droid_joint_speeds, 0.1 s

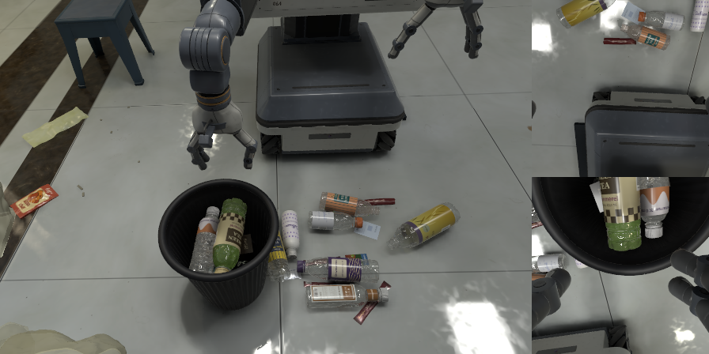R joints 11 87 189 0 -85 87, 655 -284 400, 3 0 -100, -13 -99 0, 75, tips 0 -47 146, 12 45 147, -12 45 146. L joints -4 104 66 0 -104 94, 520 133 555, 0 0 -100, 0 -100 0, 126, tips 0 75 145, 12 -74 147, -12 -74 147. Torso joints 169. Camera 1157 -175 919, -66 -3 -75, 0 100 -5

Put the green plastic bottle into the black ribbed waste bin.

done
